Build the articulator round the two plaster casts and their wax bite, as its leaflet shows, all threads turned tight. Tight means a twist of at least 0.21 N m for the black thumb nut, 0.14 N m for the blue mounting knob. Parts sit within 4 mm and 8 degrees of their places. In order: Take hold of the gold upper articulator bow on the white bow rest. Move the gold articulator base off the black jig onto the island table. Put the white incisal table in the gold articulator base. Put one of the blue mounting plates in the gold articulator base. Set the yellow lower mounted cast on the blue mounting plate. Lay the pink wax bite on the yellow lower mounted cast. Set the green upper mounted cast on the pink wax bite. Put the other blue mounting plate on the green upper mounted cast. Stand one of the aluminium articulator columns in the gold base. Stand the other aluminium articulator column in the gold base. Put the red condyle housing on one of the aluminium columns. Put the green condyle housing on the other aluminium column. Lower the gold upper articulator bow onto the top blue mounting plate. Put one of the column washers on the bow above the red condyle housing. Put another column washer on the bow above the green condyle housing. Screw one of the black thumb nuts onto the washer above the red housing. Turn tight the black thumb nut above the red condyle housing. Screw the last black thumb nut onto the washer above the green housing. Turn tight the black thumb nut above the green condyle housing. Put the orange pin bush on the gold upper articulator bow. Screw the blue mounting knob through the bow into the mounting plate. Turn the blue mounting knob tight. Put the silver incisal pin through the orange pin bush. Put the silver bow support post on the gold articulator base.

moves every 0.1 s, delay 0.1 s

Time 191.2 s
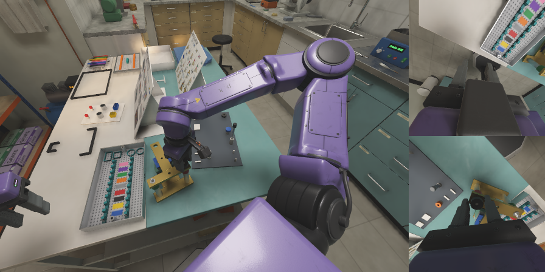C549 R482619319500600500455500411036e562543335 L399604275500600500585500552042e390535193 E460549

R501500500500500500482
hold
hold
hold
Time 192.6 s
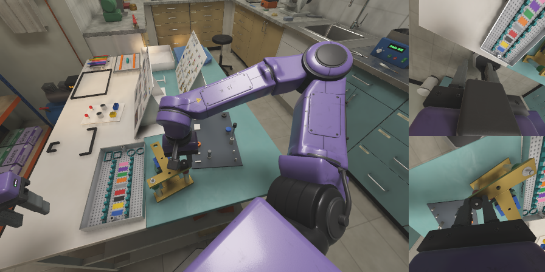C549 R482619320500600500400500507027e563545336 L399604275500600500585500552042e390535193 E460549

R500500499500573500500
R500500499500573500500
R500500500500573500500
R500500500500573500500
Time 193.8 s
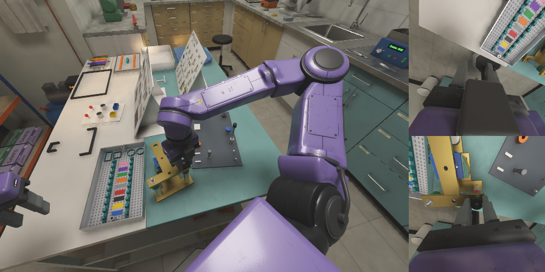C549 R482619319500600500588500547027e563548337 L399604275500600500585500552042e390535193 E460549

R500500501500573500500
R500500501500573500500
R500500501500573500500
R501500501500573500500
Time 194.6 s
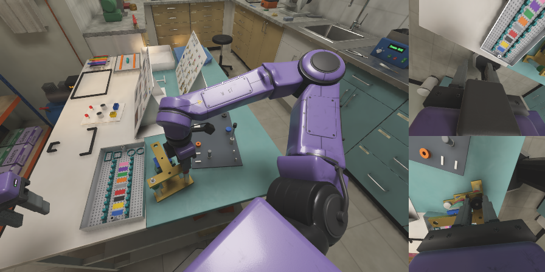C549 R482619319500600500535500406027e563550338 L399604275500600500585500552042e390535193 E460549

R501500500500521500500
R501500500500509500500
hold
hold
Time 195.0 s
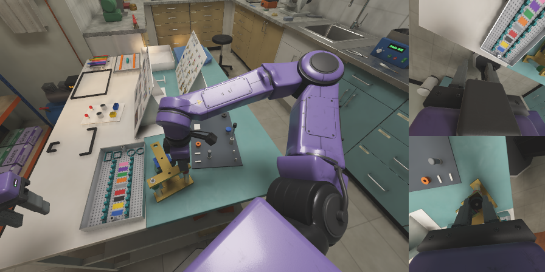C549 R482619319500600500509500400027e563550338 L399604275500600500585500552042e390535193 E460549

hold
R501500500500500500510
R501500500500500500509
hold
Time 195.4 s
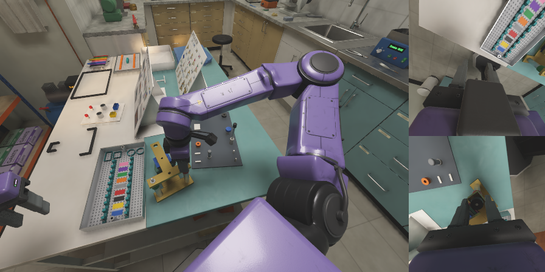C549 R482619319500600500509500400036e563550338 L399604275500600500585500552042e390535193 E460549

hold
R499500500500487500500
R500500500500466500500
R500500500500445500500
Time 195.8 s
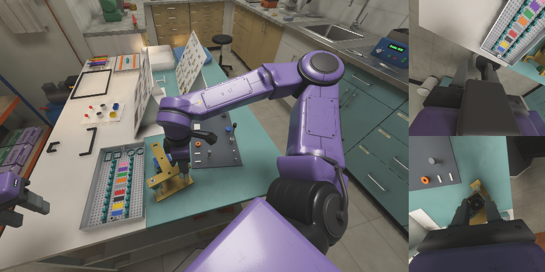C549 R482619319500600500522500403036e563550338 L399604275500600500585500552042e390535193 E460549

R500500500500435500500
R500499500500431500500
R500499500500431500500
R500500500500430500500
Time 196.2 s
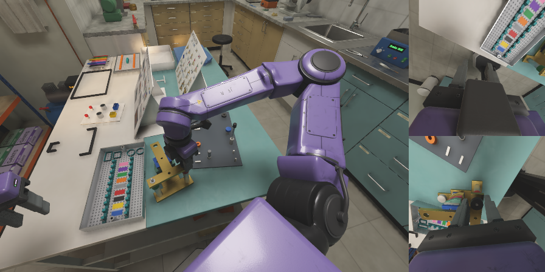C549 R482619319500600500585500447036e563549337 L399604275500600500585500552042e390535193 E460549

R500500500500431500500
R500500500500431500500
R500500500500431500500
R500500500500430500500
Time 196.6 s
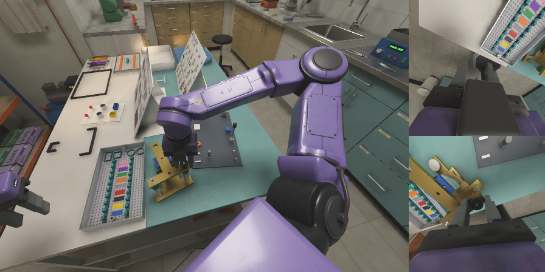C549 R482619319500600500597500525036e563548337 L399604275500600500585500552042e390535193 E460549

R500500500500430500500
R500499500500431500500
R500500500500431500500
R500500500500431500500
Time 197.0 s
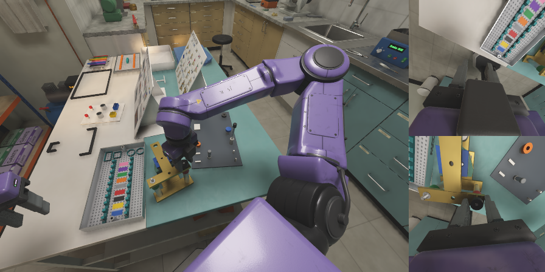C549 R482619319500600500548500588036e562546336 L399604275500600500585500552042e390535193 E460549

R500500499500431500500
R500500499500431500500
R500500500500431500500
R500500500500430500500
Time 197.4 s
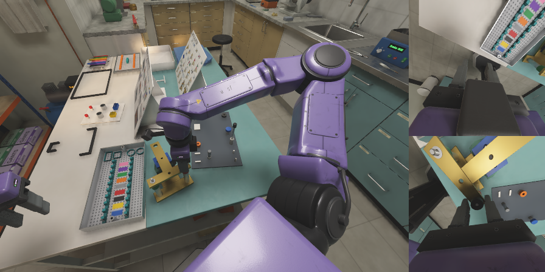C549 R482619319500600500469500595036e562545336 L399604275500600500585500552042e390535193 E460549

R500499500500430500500
R500500500500430500500
R500500500500431500500
R500500500500431500500
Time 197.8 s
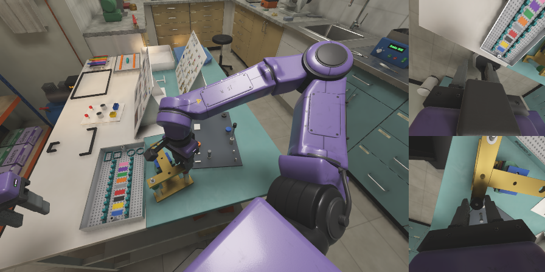C549 R482619319500600500409500541036e562545336 L399604275500600500585500552042e390535193 E460549

R500500500500431500500
R500500500500431499500
R500500500500431499500
R500499500500431500500
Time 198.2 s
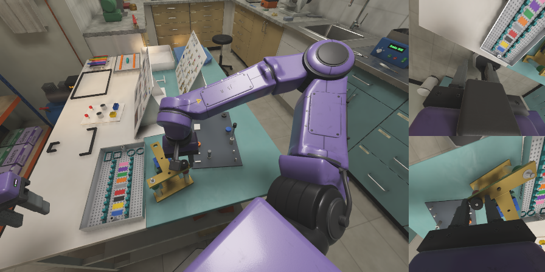C549 R482619319500600500407500462036e562544335 L399604275500600500585500552042e390535193 E460549

R500500500500431500500
R501500500500443500500
R501500500500464500500
hold
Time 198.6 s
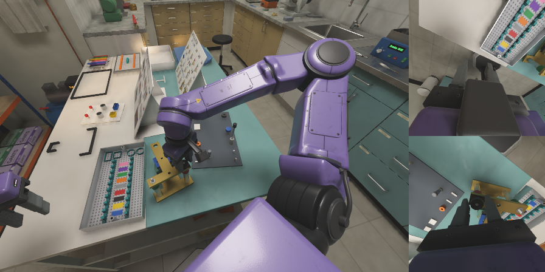C549 R482619319500600500453500412036e562543335 L399604275500600500585500552042e390535193 E460549

hold
hold
hold
R500500500500500500482
hold
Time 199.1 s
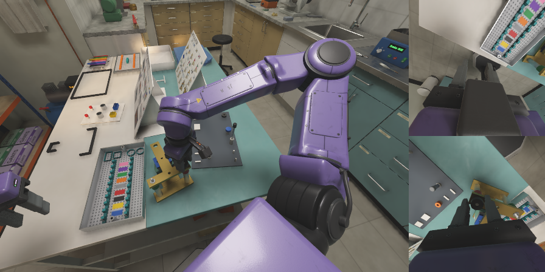C549 R482619319500600500456500410034e562543335 L399604275500600500585500552042e390535193 E460549

hold
R500500500
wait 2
R500500500500524500490
R500500500500548500500
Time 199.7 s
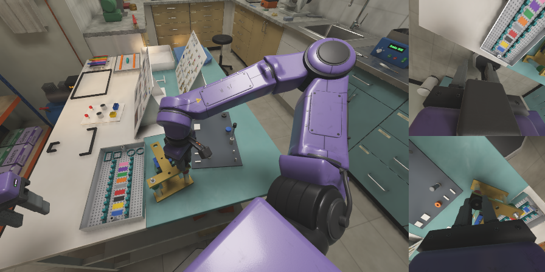C549 R482619319500600500452500412026e562543335 L399604275500600500585500552042e390535193 E460549

R500500500500567500500e500505503
R500500500500572500500
R500500500500573500500
R500500500500573500500
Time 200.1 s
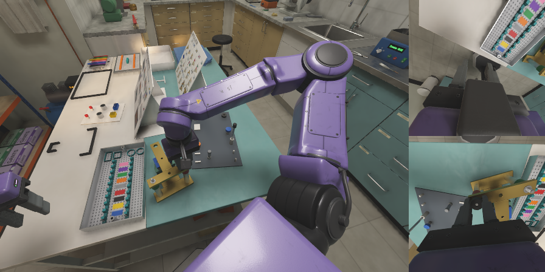C549 R482619319500600500403500475026e562545336 L399604275500600500585500552042e390535193 E460549

R500500500500573500500
R500500500500573500500
R500500500500573500500
R500500500500573500500
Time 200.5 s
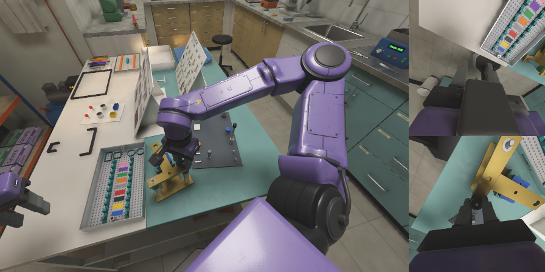C549 R482619319500600500418500557026e562546336 L399604275500600500585500552042e390535193 E460549

R500500500500573500500
R500500500500573500500
R500500500500573500500
R500500500500573500500
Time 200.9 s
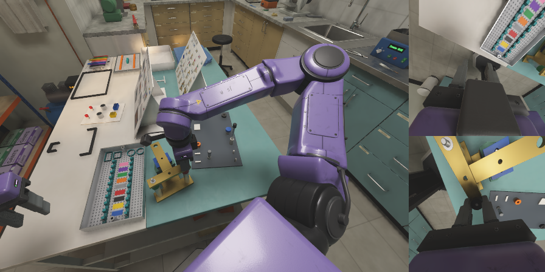C549 R482619319500600500489500599026e562546337 L399604275500600500585500552042e390535193 E460549

R500500500500573500500
R500500500500573500500
R500500500500573500500
R500500500500573500500
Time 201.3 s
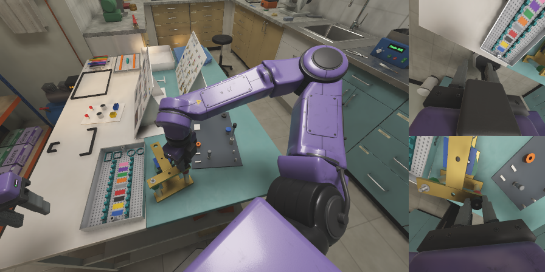C549 R482619319500600500568500573026e562547337 L399604275500600500585500552042e390535193 E460549

R500500500500573500500
R500500500500573500500
R500500500500573500500
R500500500500573500500
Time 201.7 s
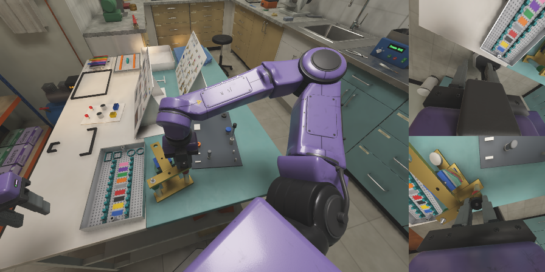C549 R482619319500600500600500496026e563549338 L399604275500600500585500552042e390535193 E460549

R500500500500573500500
R500500500500573500500
R500500500500573500500
R500500500500570500500
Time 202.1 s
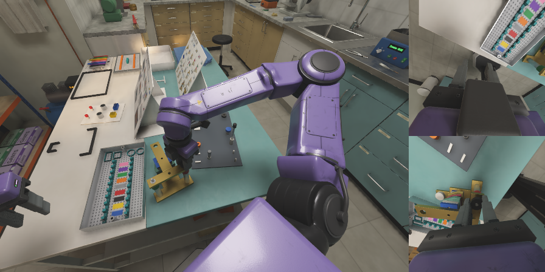C549 R482619319500600500562500421026e563550338 L399604275500600500585500552042e390535193 E460549

R500500500500556500500
R500500500500539500500
R500500500500521500500
hold
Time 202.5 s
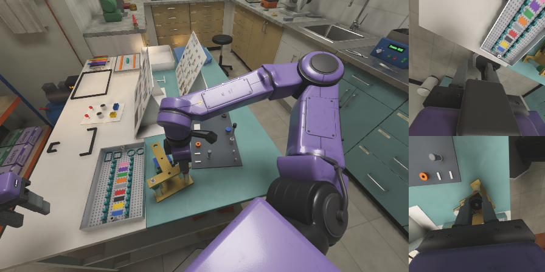C549 R482619319500600500512500401026e563551338 L399604275500600500585500552042e390535193 E460549

hold
hold
hold
R500500500500500500510
hold
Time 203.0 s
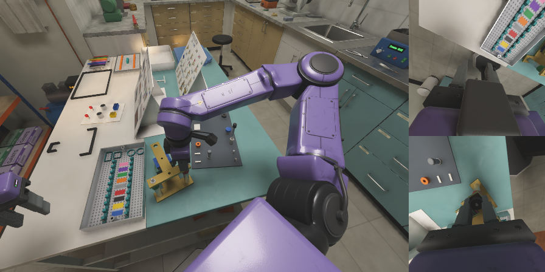C549 R482619319500600500510500401028e563551338 L399604275500600500585500552042e390535193 E460549

hold
hold
R500500500500488500500
R500500500500467500500
R500500500500447500500
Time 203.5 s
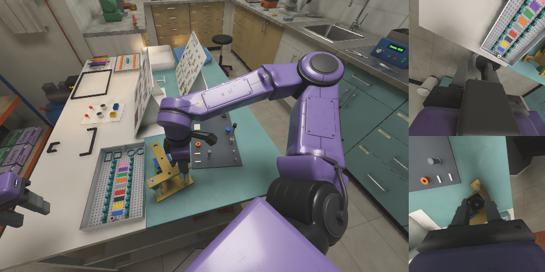C549 R482620319500600500516500401036e563551338 L399604275500600500585500552042e390535193 E460549

R500500500500437500500
R500500500501434500500
R500500500501433500500
R500499500501432500500
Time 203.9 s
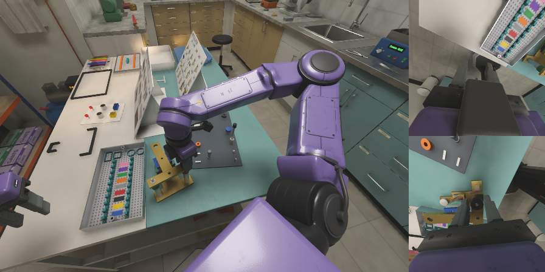C549 R482620319500600500577500437036e563549338 L399604275500600500585500552042e390535193 E460549

R500499500500432500500
R500500500500433500500
R500500500500433500500
R500500500500433500500e500500500
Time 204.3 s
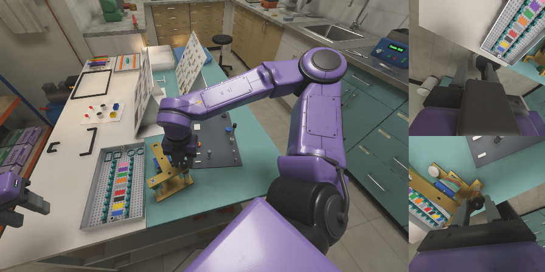C549 R482620319500600500599500511036e563548337 L399604275500600500585500552042e390535193 E460549

R500500500500433500500
R500500500500433500500
R500500500500433500500
R500500499500432500500
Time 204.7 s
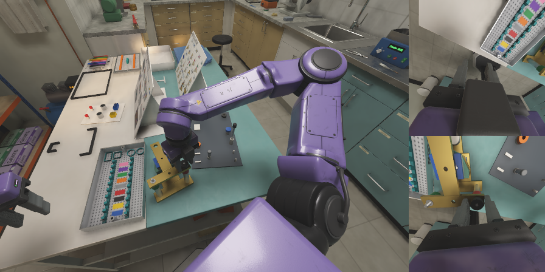C549 R482620319500600500562500579036e562548337 L399604275500600500585500552042e390535193 E460549

R500500499500432500500
R501500500500432500500
R501499500500433500500
R500499500500433500500
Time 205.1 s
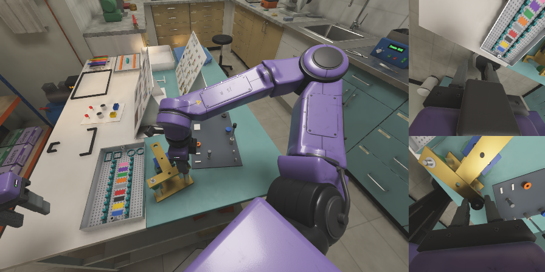C549 R482620319500600500486500599036e562546337 L399604275500600500585500552042e390535193 E460549

R500500500500433500500
R500500500500445500500
R500500500500466500500
hold
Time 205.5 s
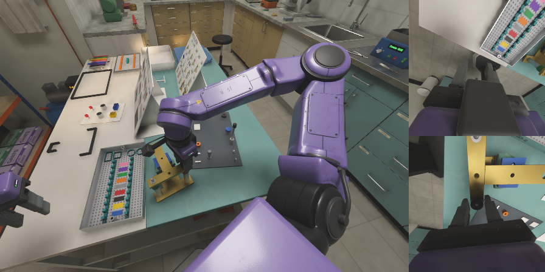C549 R482619319500600500424500565036e562546336 L399604275500600500585500552042e390535193 E460549

hold
hold
R500500500500500500500
R500500500500500500482
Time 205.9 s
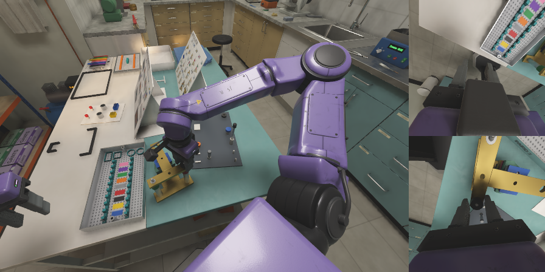C549 R482619319500600500420500560036e562545336 L399604275500600500585500552042e390535193 E460549

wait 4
R500500500500500500490
hold
hold
R500500500500524500500
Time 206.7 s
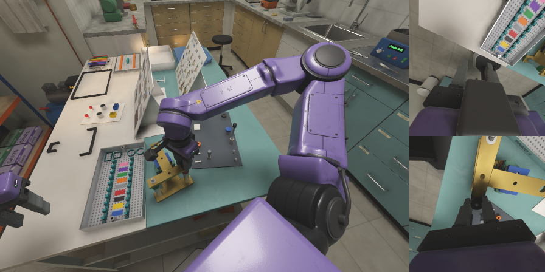C549 R482619319500600500420500560025e562545336 L399604275500600500585500552042e390535193 E460549

R500500500500548500500
R500500500500567500500
R500500500500571500500
R500500500500572500500
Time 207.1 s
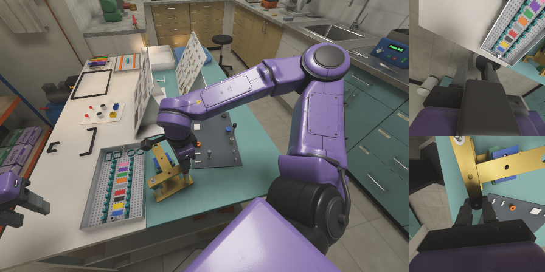C549 R482619319500600500471500596025e562546336 L399604275500600500585500552042e390535193 E460549

R500500500500573500500
R500500500500573500500
R500500500500573500500
R500500500500573500500
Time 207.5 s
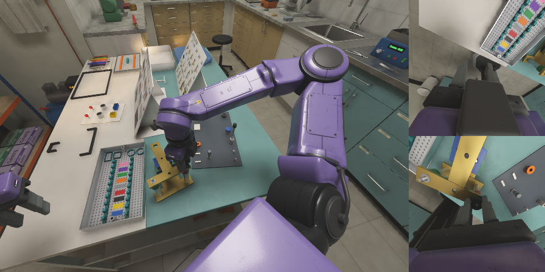C549 R482620319500600500554500584025e562547337 L399604275500600500585500552042e390535193 E460549

R500500500500571500500
R500500500500558500500
R500500500500544500500
R500500500500532500500
